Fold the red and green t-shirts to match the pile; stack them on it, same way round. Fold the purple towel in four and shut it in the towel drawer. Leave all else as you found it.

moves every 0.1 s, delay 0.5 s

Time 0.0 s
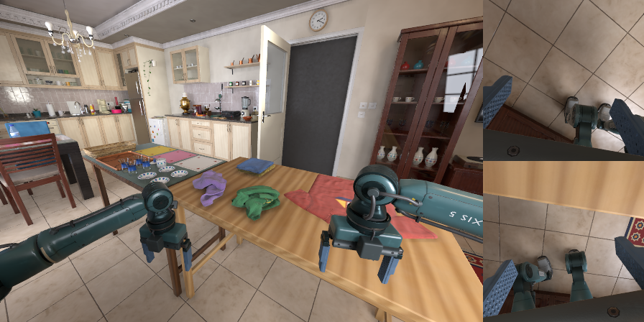C519 R562595323499600500597500477110e616546271 L450615346500600499597500478110e394572298 E513519

hold
E492500
E471500
E440501
E407501
E378502
E358502
E347502
E349501
E360501
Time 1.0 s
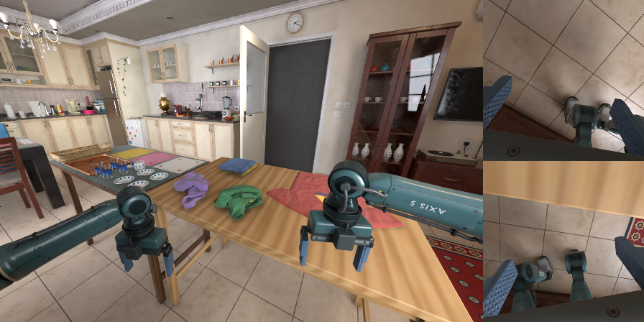C519 R542594333500600500600500497110e605546292 L427615333500600499600500497110e382572275 E501519

E383501
E414501
E450501
hold
hold
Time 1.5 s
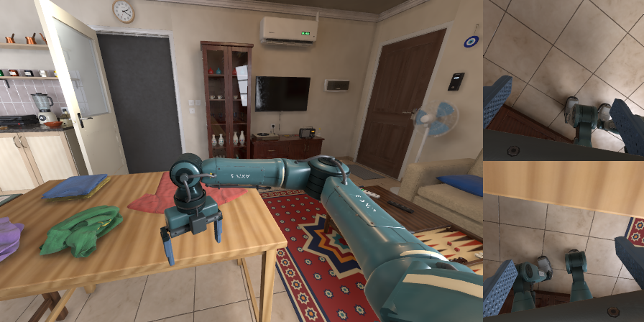C519 R464594334500600499579500562110e539545344 L376615261500600499578500562110e379572188 E462520

hold
hold
hold
hold
E501500
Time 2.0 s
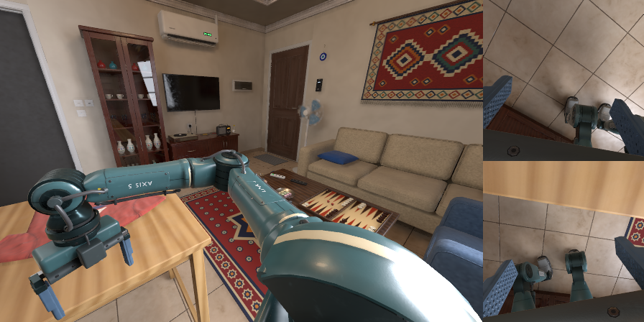C520 R428594314500600499551500586110e494545349 L372615213501600500551500586110e401572146 E440520

E512500
E532500
E558500
E586500
E611500
E634500
E652500
E667500
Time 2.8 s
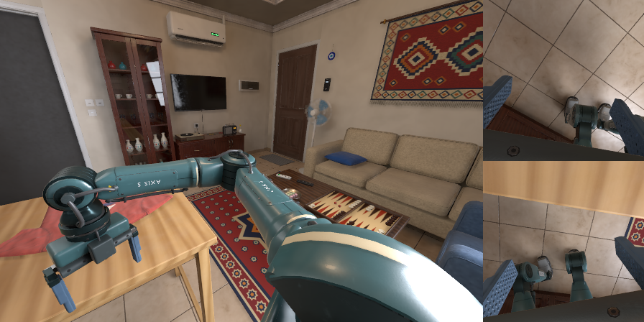C520 R437594321500600499560500580110e506545350 L371615227500600499559500581110e393572156 E446520

E677500
E680500
E679500
E672500
E659500
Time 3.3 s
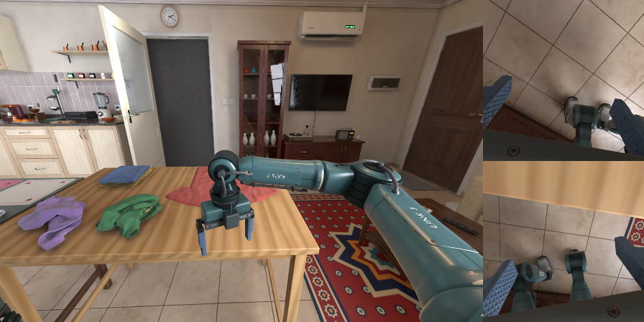C520 R513594340500600500597500523110e584545317 L402615310500600499597500524110e373572242 E486520

E643500
E622500
E597500
E569500
E541500
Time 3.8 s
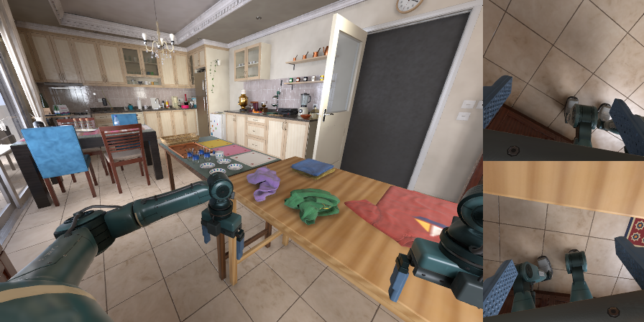C520 R599594285499600500577500436110e623545214 L509615356499600500577500436110e437572339 E540520

hold
hold
hold
hold
hold
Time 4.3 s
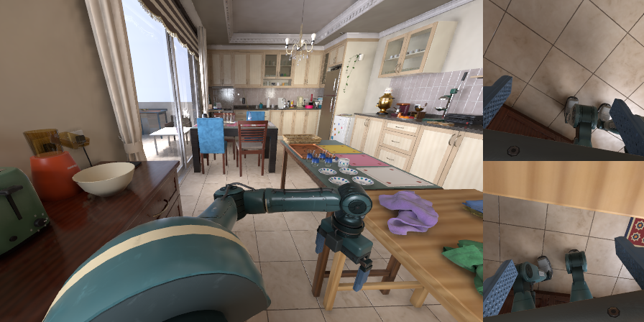C520 R615594230500600500536500407110e602545157 L571615336499600500536500407110e499572355 E569520

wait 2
R500497500 L500497500
R500493500e500493500 L500493500e500493500
R500488500e500487500 L500488500e500487500
R500484500e500482500 L500484500e500482500
R500480500e500480500 L500480500e500480500
R500475500e500478500 L500475500e500478500
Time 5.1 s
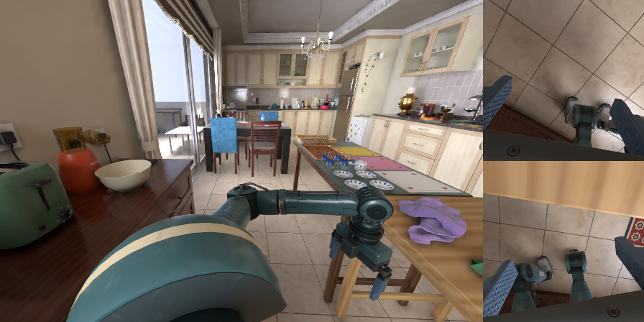C520 R615594227500600500533500406110e600545154 L573614334499600500534500406110e503572355 E570520

R500474500e500477500 L500474500e501477500
R500476500e500477500 L500475500e501478500
R500478500e500478500 L500478500e500479500
R500479500e500479500 L500479500e500479500
R500478500e500479500 L500479500e500478500
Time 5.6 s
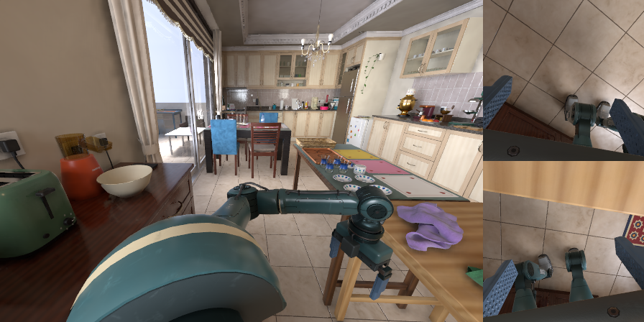C520 R615593227500600500533500406110e600546154 L573614334499600500534500406110e503573355 E570520

R500480500e500479500 L500480500e500479500
R500479500e500479500 L500479500e500479500
R500480500e500480500 L500480500e500480500
R500480500e500480500 L500480500e500479500
R500480500e500479500 L500479500e500479500
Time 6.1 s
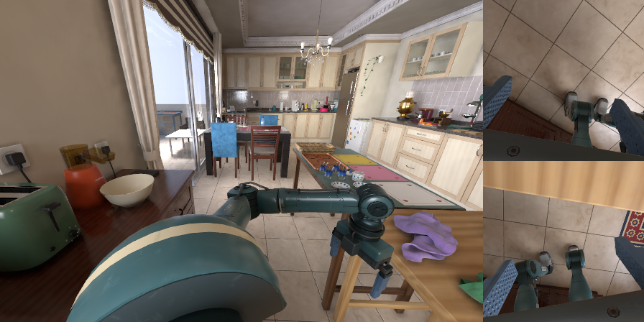C520 R615592227500600500533500406110e600546154 L574613334499600500534500406110e503573356 E570520

R500480500e500479500 L500480500e500479500
R500479500e500479500 L500479500e500479500
R500480500e500480500 L500480500e500480500
R500480500e500480500 L500480500e500480500
R500480500e500480500 L500480500e500480500
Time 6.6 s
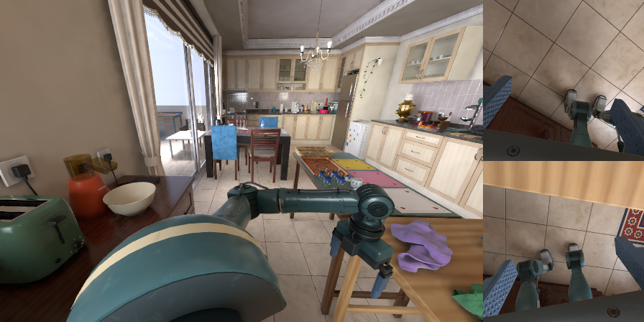C520 R615592227500600500533500406110e600546154 L574613334499600500534500406110e503573356 E570520

R500480500e500480500 L500480500e500480500
R500481500e500480500 L500481500e500480500
R500481500e500480500 L500481500e500480500
R500480500e500480500 L500480500e500480500
R500479500e500480500 L500479500e500480500
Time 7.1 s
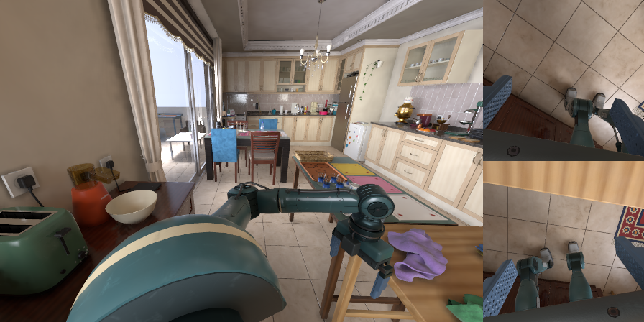C520 R615592227500600500533500406110e600546154 L574613334499600500534500406110e503572356 E570520

R500480500e500480500 L500480500e500480500
R500484500e500482500 L500484500e499481500
R500489500e500485499 L500489500e499484500
R500493500e500491499 L500494500e499490500
L500498500e499497500
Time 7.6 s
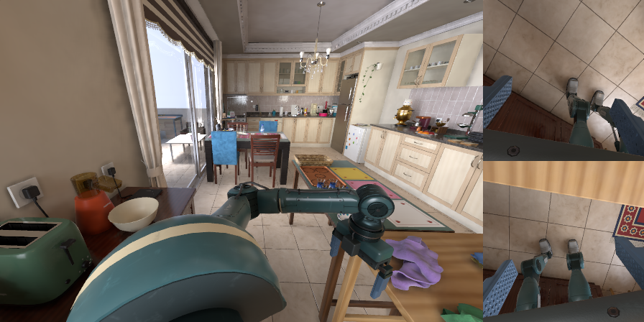C520 R615592227500600500533500406110e600544154 L574613334499600500534500406110e503571356 E570520

R500499500
hold
hold
L500499500 E498500
E486502
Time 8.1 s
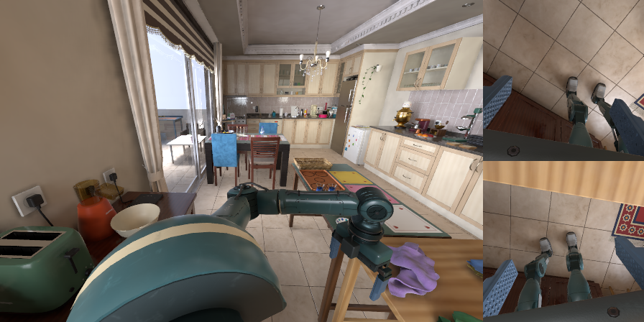C520 R615594227500600500533500406110e600545154 L573615334499600500534500406110e503572356 E570520

E461507
E428513
E395519
E369523
E354526
E351527
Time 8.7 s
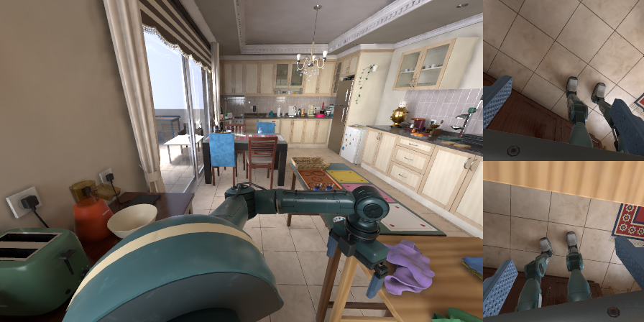C520 R615594230500600500536500407110e602545157 L571614336499600500536500407110e499572355 E569520

E359525
E380521
E411516
hold
hold
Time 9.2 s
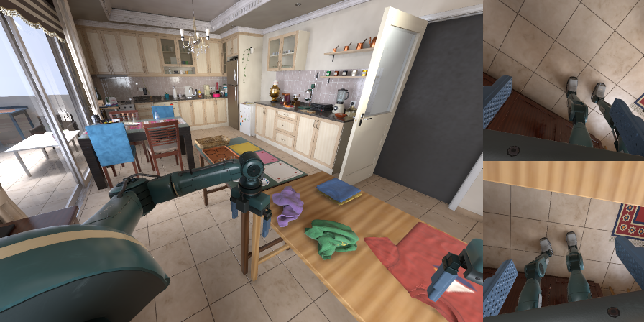C527 R587591301499600500586500450110e624542235 L486612356500600499587500450110e419569326 E530527

hold
hold
hold
hold
hold
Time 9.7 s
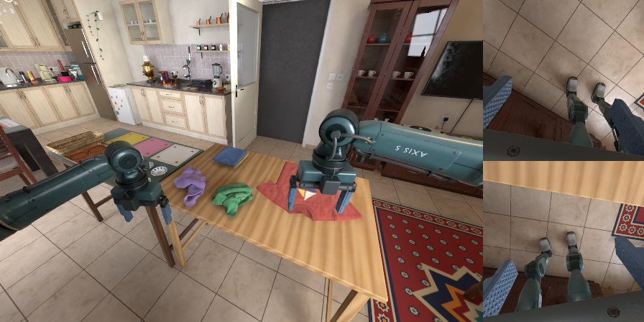C531 R546589332500600500600500493110e607540289 L431610337500600499600500493110e384567280 E504532

E499503
E497521
E495551
E492584
E491605
E491607
E492588
E495555
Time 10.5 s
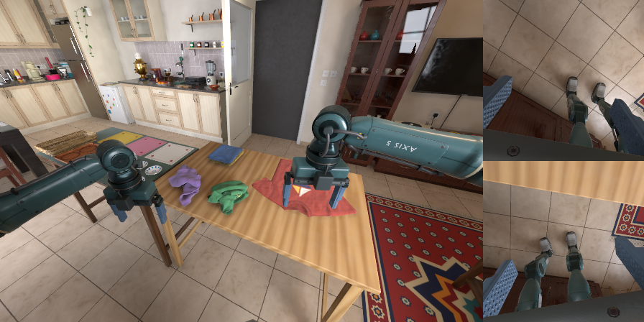C533 R545589332500600500600500494110e607540290 L430609336500600499600500495110e383567279 E503533

hold
hold
hold
hold
hold
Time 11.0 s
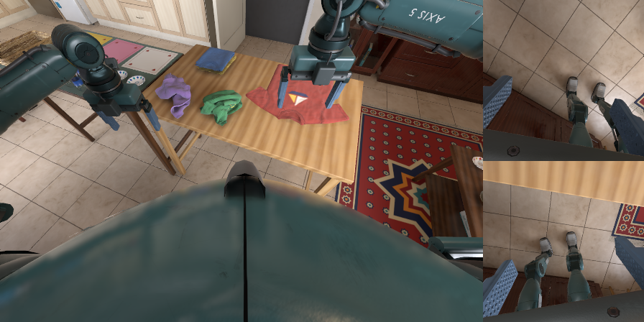C560 R540579339500600500600500498110e604530299 L426599337500600499600500499110e381557278 E500561

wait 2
R498500499500500501500
R495501498499500503500
R491501496498500505500
R486501494497501508500e501498499
R480501492495502511500e503498498
R475500490494502514500e503499498
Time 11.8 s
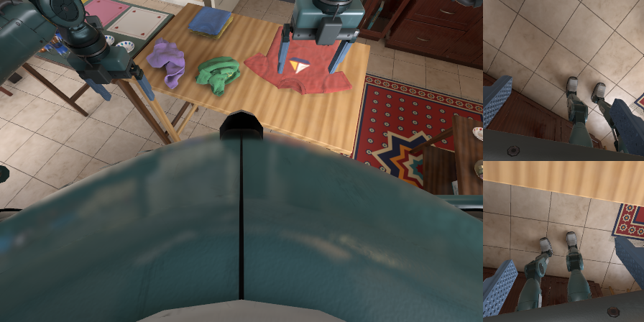C565 R539577340499600500600501499110e603528301 L425598338500600499600500500110e381555279 E500566

R471498488493503517500e503502498
R468494486492505519500e503503498
R464490486491506522500e503503498
R462485487489508524500e504502497
R461480488487510525500e504503497
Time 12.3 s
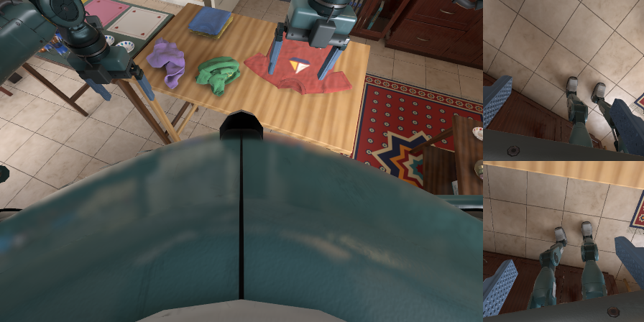C565 R532578337485599494599515497110e604529301 L425598338500600499600500500110e381555279 E500566

R461473492486513527500e504504497
R462467497485516528500e504504497
R465463503483518528500e504504497
R470459510481521528500e506503495
R476458520479524528500e506505495
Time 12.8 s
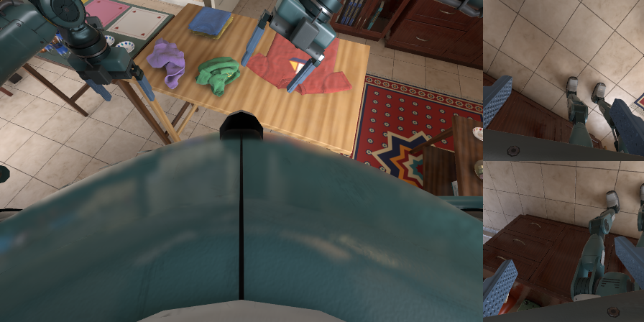C565 R511571330444581482582552478110e606529300 L425597338500600499600500500110e381555279 E500566

R484459529476527528500e506505495 Le500502500
R493463538475529526500e505505495
R503470546473531523500e505505495
R511481550469532521500e505505497
R513492548462532521500e502504499
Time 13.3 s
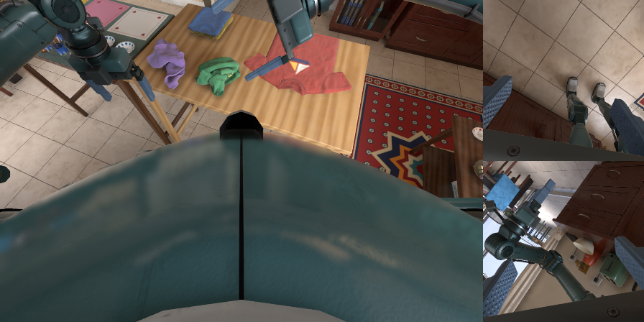C565 R494552334408537491534569436110e608532298 L425598338500600499600500500110e381555279 E500566

R510504542455530521500
R506515534449528521500
R506525527447528521500
R510535519447529520500e492502507
R514543512448530519500e491501507
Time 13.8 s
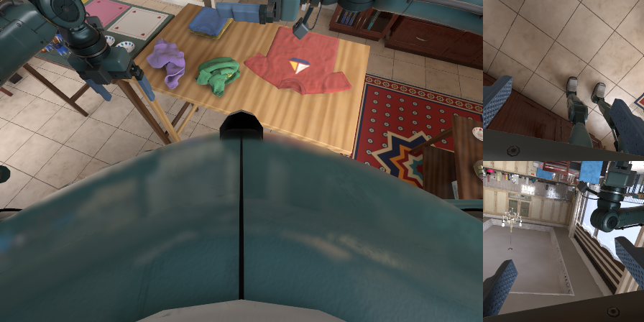C565 R496539357407504536466524409110e610534296 L425598338500600499600500500110e381555279 E500566

R519546507451532516500e493500506
R527542505455533513500e493502505
R536536505460534509500e498501502
R541529502463533507500e499500501
R540526494465531505500e500502500
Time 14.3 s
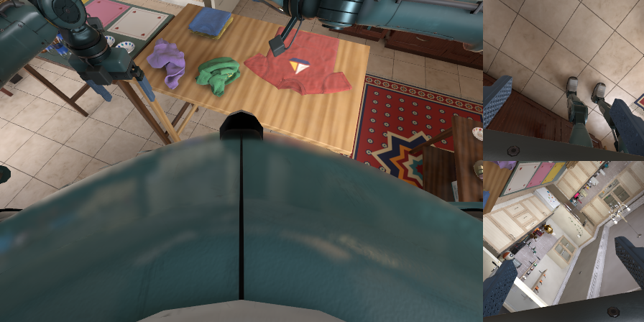C565 R501553370432525569436434460110e606535299 L425598338500600499600500500110e381555279 E500566

R536524485467527503500e500502500
R533521478468525501500e500501500
R530518474471522499500e500501500
R528514472473519497500e500500500
R525512471476516496500
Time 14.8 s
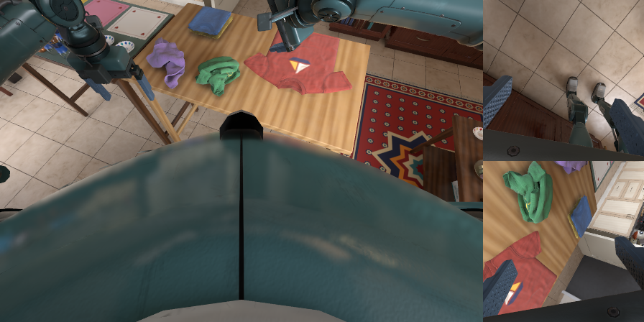C565 R519571370466567566454427550110e605536300 L425597338500600499600500500110e381555279 E500566

R522507472479514495500
R519504474481512495500
R515501476483510496500
R513499479486508496500e500502500
R511498482489506496500
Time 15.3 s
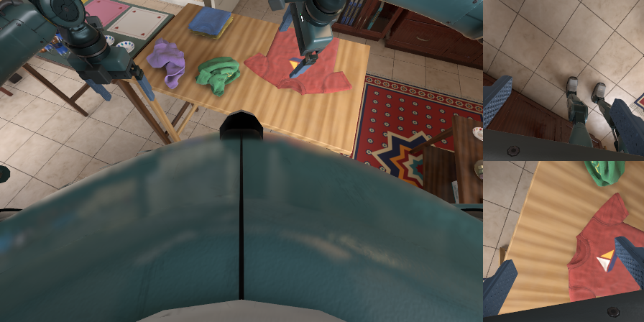C565 R534581356487594533482465592110e606537300 L425598338500600499600500500110e381555279 E500566

R508499486491504497500
R505499491494503498500
R503499494496502499500
hold
hold
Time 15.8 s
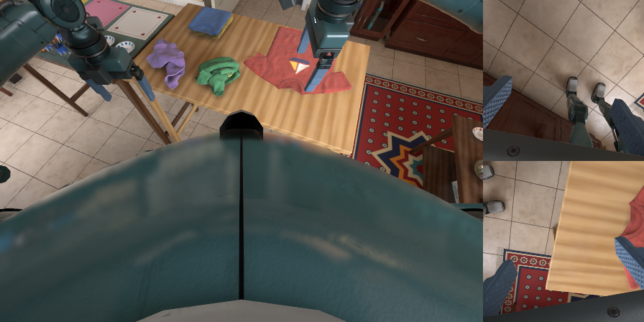C565 R542581344498600506498494600110e606536300 L425598338500600499600500500110e381555279 E500566

hold
L505497500500507500460
L510495501500513500460
L513494501500516500460
L512494501500517500460
L513494501500517500462
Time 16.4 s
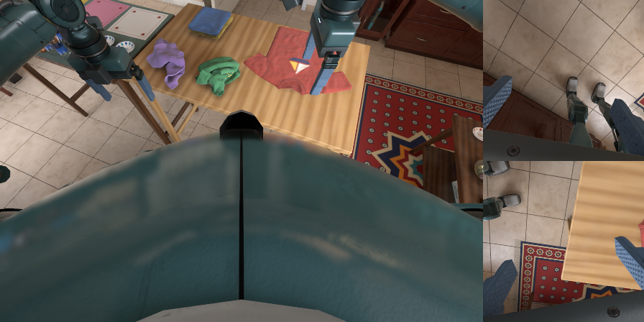C565 R544581341500600500501500600110e606536300 L425598338500600499600500500110e381555279 E500566

L513493501500516500500
L512493501500516500500
L512494501500517500500
L512494501500516500500
L513494501500516500500e505493509
